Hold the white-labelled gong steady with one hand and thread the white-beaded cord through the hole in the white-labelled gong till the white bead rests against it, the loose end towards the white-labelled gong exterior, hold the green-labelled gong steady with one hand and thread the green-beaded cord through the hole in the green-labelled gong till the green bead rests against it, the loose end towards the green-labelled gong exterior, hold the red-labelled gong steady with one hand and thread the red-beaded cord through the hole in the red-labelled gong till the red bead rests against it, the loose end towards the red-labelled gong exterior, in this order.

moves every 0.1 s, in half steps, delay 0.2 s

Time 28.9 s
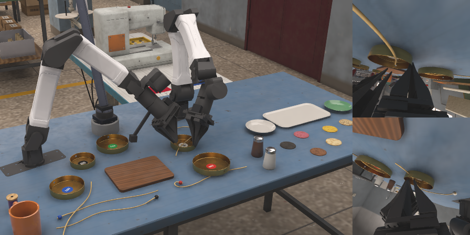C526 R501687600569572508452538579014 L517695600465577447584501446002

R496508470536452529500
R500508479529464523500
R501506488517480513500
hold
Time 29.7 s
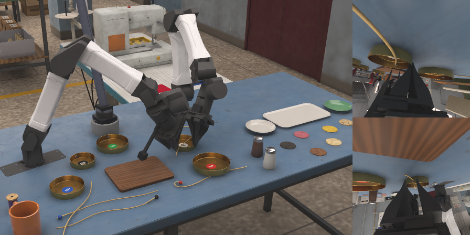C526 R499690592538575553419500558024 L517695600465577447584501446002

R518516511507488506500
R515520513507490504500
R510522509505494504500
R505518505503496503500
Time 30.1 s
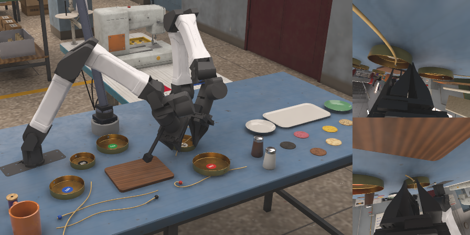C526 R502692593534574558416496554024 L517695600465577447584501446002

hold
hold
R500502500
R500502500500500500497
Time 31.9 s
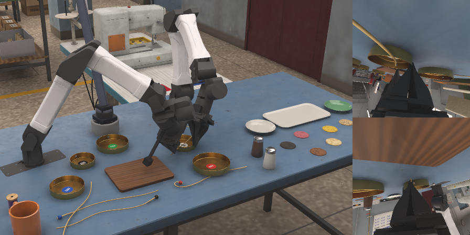C526 R500692591532574559415494552000 L517695600465577447584501446002

R442462442496516501500
R441468438494518500500
R440478433494520500500
R440486431494520500500
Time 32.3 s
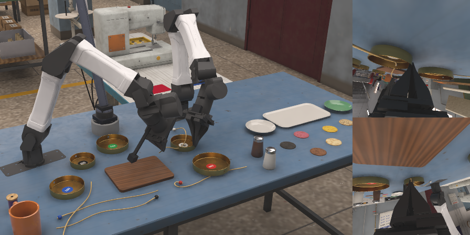C526 R490686581536575555419495559000 L517695600465577447584501446002

R442492432494520500500
R448498435494520500500
R450502440494518500500
R452504443496512501500
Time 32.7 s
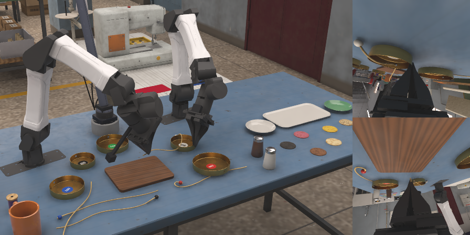C526 R479682569542577547427498569000 L517695600465577447584501446002

R456506444496508499500
R457510446498504499500
R461510454
R469508464
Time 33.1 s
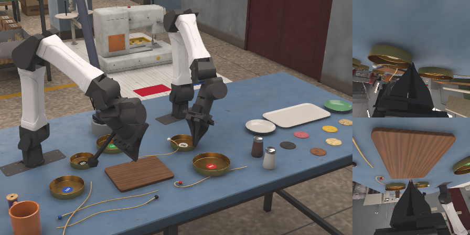C526 R470683558546579541434500575000 L517695600465577447584501446002

R478504473
R488502484
hold
hold
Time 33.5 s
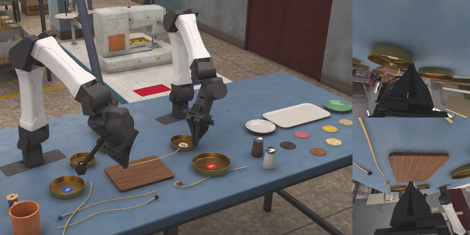C526 R464685550547579540435500576000 L517695600465577447584501446002

hold
R498504499
R497510497
R497516497
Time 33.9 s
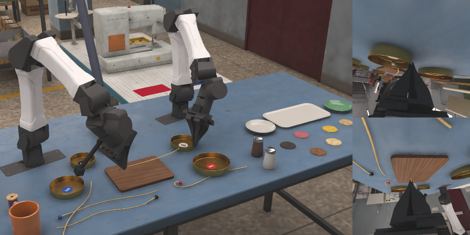C526 R464685549547579540435500576000 L517695600465577447584501446002

R495520495
R492522492
R491522489
R494520492
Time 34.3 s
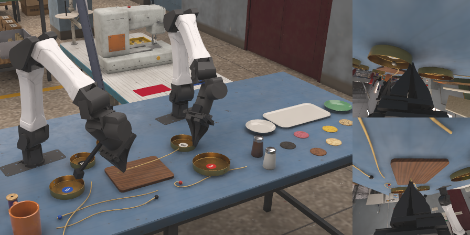C526 R463687549547579540435500576000 L517695600465577447584501446002

R497516495
hold
hold
hold
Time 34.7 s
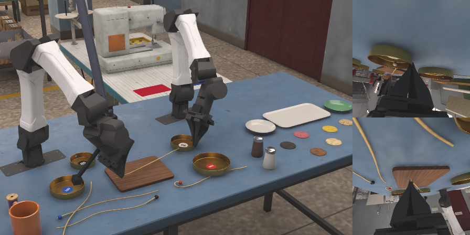C526 R462691547547579540434500576000 L517695600465577447584501446002

R510498503 L510496503
R521494508 L523494508498498499500
R539490511 L539494515498494499500
R556492516498502499500 L552494521500492500500
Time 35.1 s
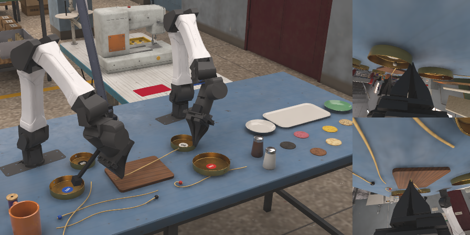C526 R462691548546579540434500575000 L518695600465577447584501446002

R569496520 L565496527500490500500
R578498524 L576498532499490502500
R584500528499502502500 L584498532499488502500
R581504529499504502500 L584500532500488500500
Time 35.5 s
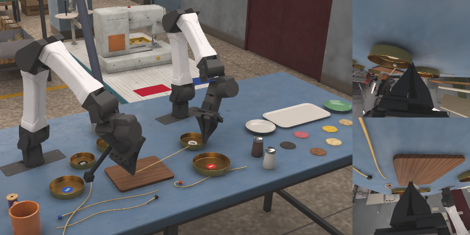C526 R472690551547578540435501576000 L527694604469577445587500451002

R574508525 L579502529500488500500
R565510520 L570504526500490500500
R550510514 L552506521500492500500
R535510510498502501514 L535508516
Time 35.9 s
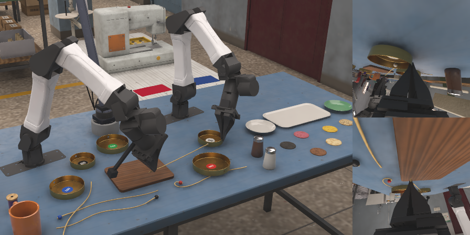C526 R487690556548578540436500577000 L543695610473577442591500458002

R516508502 L520506510
R504506499 L510506507502498499500
hold
R501502498499502502510
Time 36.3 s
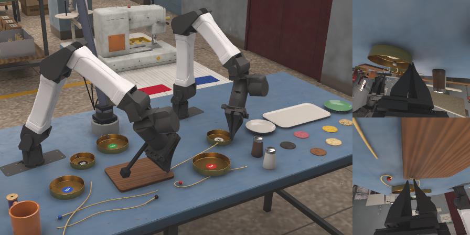C526 R495691559548578539436501577014 L550695612474576440592501461002

hold
R499498496
R494488492
R490478491
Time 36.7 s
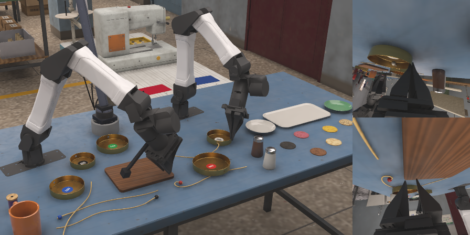C526 R495692559548579539436500577024 L550695612474575440592501461002

R490462491
R492456492
R495468495
R497484497
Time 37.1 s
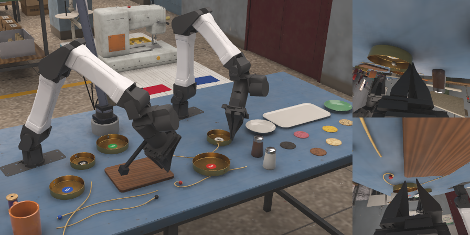C526 R494688557547579539437500577024 L550695612474575440592501461002

hold
hold
L507504506504500495520
L507502506
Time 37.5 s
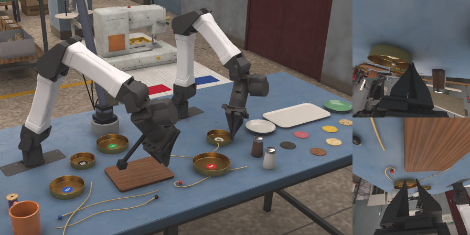C526 R493684556547579538437500578024 L550695612474575440592501461002

L505490504503500497500
R500498500 L498474499502502499500
R491500495501510504500 L480462497503512497500
R479500492501524511500 L454458493504524495500
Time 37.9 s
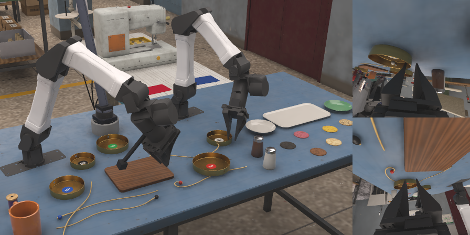C526 R493684556547579538437500578024 L550694612474576440592501461022

R465504486503540519500 L418468489504542493500
R455508483505552526500 L389480488506558493500
R446510477505564528500 L371490486507568491500
R441510475505570528500 L363496486505572491503
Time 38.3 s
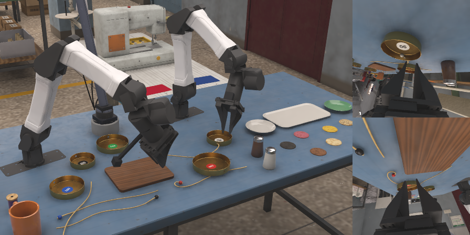C526 R490684555547581534445497583024 L544688611470577444588500452022

R439508474503572526500 L358500487505574491500
R441508475502572523497 L356500487505576491500
R440508477502572521497 L358498487505576491500
R442508477501570519500 L366496487503574490500
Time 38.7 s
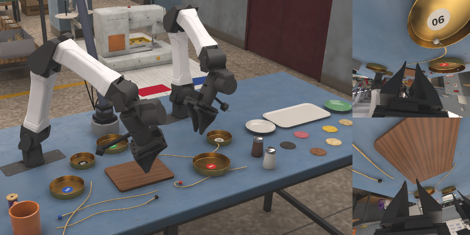C526 R479686551542589516491487599024 L517686608452581467553497415025

R440508477499574518500 L365498487502574492500
R439508474498574516500 L365502487502574492500
R437510474496576513500 L363504486502574492500
R437512474495576511500 L365504487500574494503
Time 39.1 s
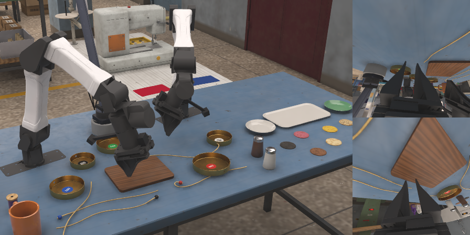C526 R467688546533594499538488592021 L491686605447585494506497400025

R435510473492578508500 L365504487500574494500
R437508474490578506500 L365504487500576494500
R441506475489574503500 L363502486500578494500
R446506479489566503500 L368500488500576494500
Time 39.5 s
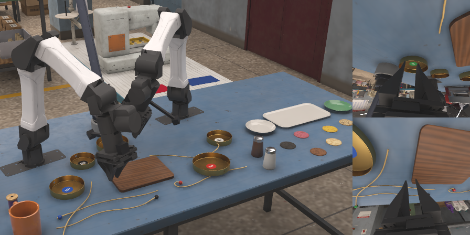C526 R455690541520596482578495562021 L465686602454587519459498409028

R455504483489554501500 L391500490501564496500
R465502486492540500500 L421500492501546496500
R479502492496522499500 L457500496501524498500
R490502497498510499500
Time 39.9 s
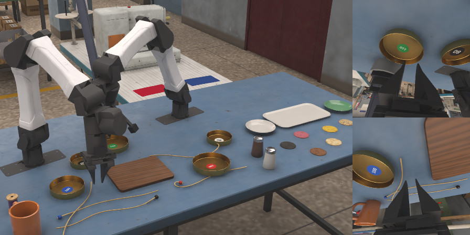C526 R445691537507595469597500523021 L441686600471588537421499439028

L496500499500504500500
hold
L500502500
R501498498
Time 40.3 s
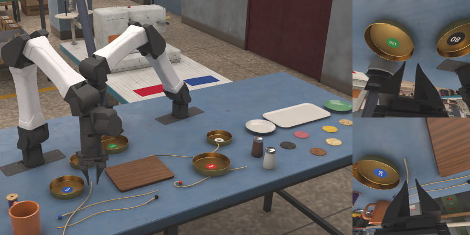C526 R442691536505594466599500513021 L435686599475588540415500447028

R501500498500502500497 L500502500500500500496
R497506497500508500500 L501508498498504499500
R493516496500516500497 L501518496498510499500
R493524494500520500500 L499528496498512499500
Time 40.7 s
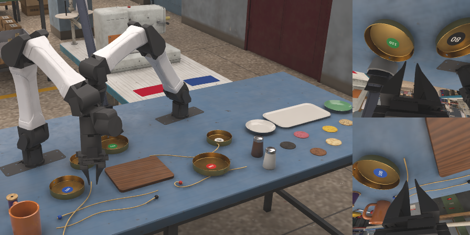C526 R442691536505594466599500513018 L435686600475588540415500448025

R493528494500518500500 L499538498498510499500
R495524496498512499500 L501534498498506499500
R496520499 L501526498500504500497
L501514498499502502497
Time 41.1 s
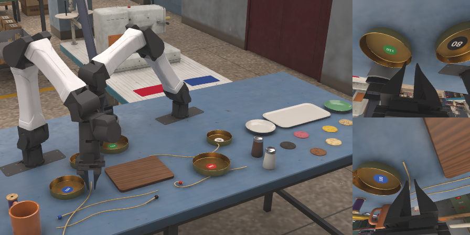C526 R441695535501594466600500501015 L435691599478589540412500453024

hold
R501506498
R501506498499500502497 L498500499500500500500
hold
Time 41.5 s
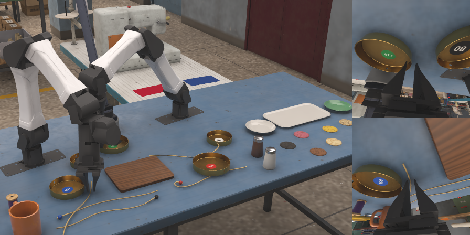C526 R441697535500594466600499500015 L435694599478589540411499454021

R499506498499500502488 L500500500500500500479
hold
R488506499
hold
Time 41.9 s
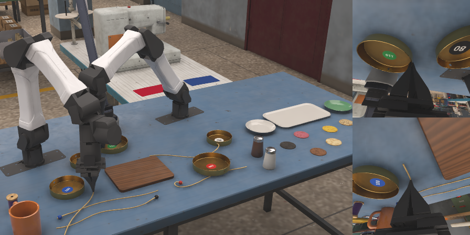C526 R442697535502594466600497500000 L435694599479589541411499454002

hold
hold
R486492490497498503500 L501490498500498500500
R484476483493494502500 L503480497500496500500
R485452473488486497500 L504470495500494500500
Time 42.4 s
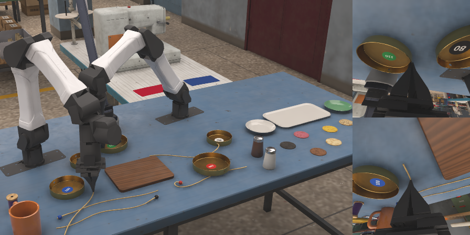C526 R442697535503594466600497500000 L435694599478589541411499454002

R490434468484478491500 L508464494501492498500
R490426468484462491500 L514470487502484499500
R490426476483446493500 L521478479502472499500
R490426485480430497500 L534488466502456499500
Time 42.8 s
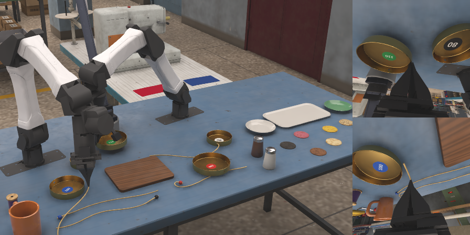C526 R440687531510591460599495511000 L436689597477589539413499451002

R488424490473420499500 L546494455502444501500
R489422495468416501500 L554496449502436501500
R491426495463418504500 L554496449502434501500
R491426495457420505500 L558496448502430499500
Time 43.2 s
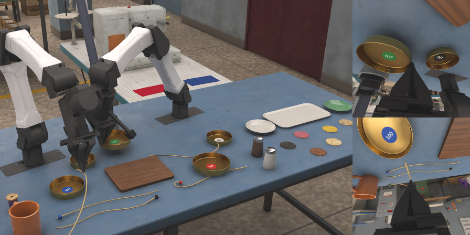C526 R438673528531585457583498555000 L442687589466589531430499428002

R491426495451422503500 L565498448502428501500
R490426497447424504500 L568498451502426501500
R492426506445428505500 L566496456502426501500
R502426530447432504500 L563496460502430501500
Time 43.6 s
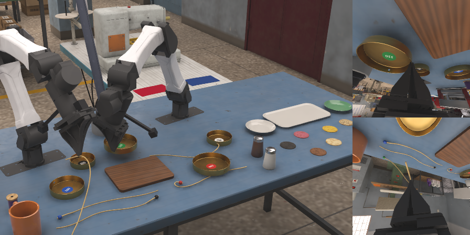C526 R436659527552573456545521587000 L453687578456589513469499405002

R513426558454434502500 L562496463501432502500
R522426583461438499500 L561496467501432502500
R530424600466440497500 L560496471501430502500
R533424611468442495500 L560496473499430502500
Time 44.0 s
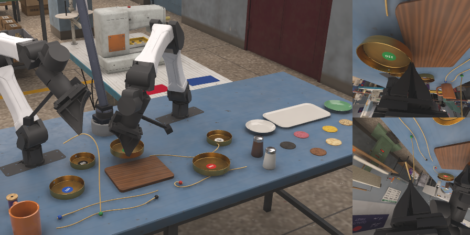C526 R437645534570560461505551586000 L466687570455589493514499401002

R536430614473444494500 L557494475499430502500
R543446612478452498500 L557496476499430502500
R551462608483460501500 L554498478499430502500
R559484600487470509500 L551502481499434502500
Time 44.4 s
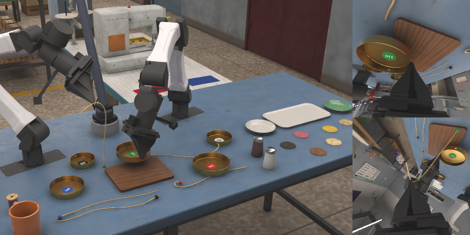C526 R445631554583551479476567571000 L477687565463589474557499418002

R565500593492478512500 L542504483499442502500
R570508592493482517500 L529510487498460501500
R570512592495484517500 L515516490497476503500
R566510589496484515500 L504518493
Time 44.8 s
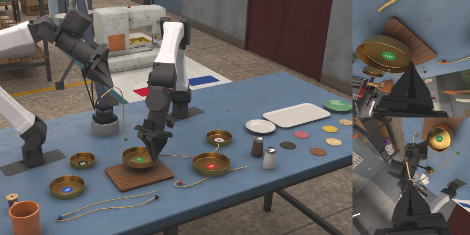C526 R456629573583555491460570560000 L487688562477590462584499446002

R562514582496486515500 L498514493
R547516561497490512500
R531522538498494508500 L495502495
R519544507499496504500
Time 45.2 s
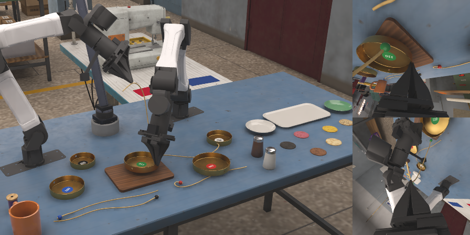C526 R469631589578563497448567553000 L488692562479589460588499452002

R515570485
R513598468
R516616459
R516626450
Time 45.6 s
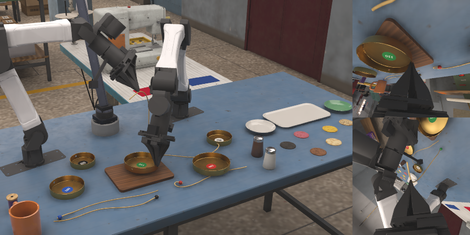C526 R472640589576565499445566552000 L488692562479589460588499452002

R513628447500498500500
R510620451
R508610457
R510590465
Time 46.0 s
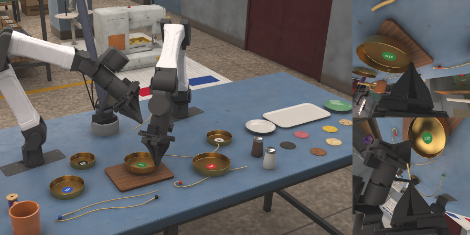C526 R475664580576565499445566551000 L488692562479589460588499452002

R510572474
R509552482
R508536488
hold
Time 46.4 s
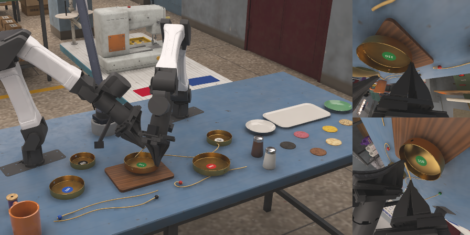C526 R476679574576565499445566551000 L488692562479589460588499452002

R502508499
hold
hold
hold
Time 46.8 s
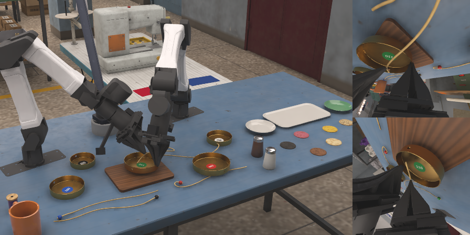C526 R477684573576565499445566551000 L488692562479589460588499452002

hold
hold
hold
hold
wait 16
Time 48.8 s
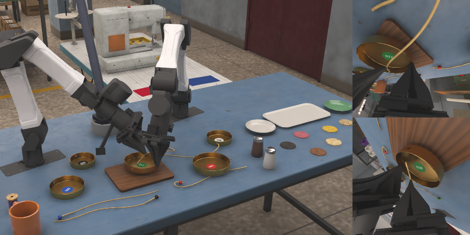C526 R477684573576565499445566551000 L488692562479589460588499452002

hold
hold
hold
hold
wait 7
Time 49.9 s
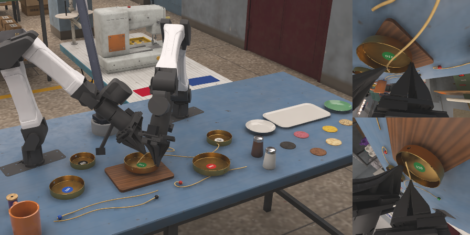C526 R477684573576565499445566551000 L488692562479589460588499452002

hold
hold
hold
hold
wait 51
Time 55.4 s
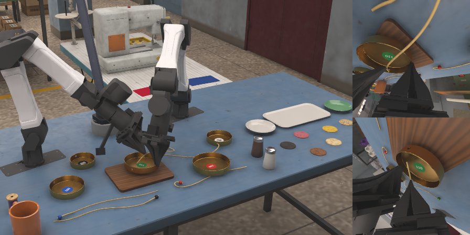C526 R477684573576565499445566551000 L488692562479589460588499452002

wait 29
R500502500
R498506499493502504500
R496512499485504510500
R493520494475506514500
R492524492473508515500
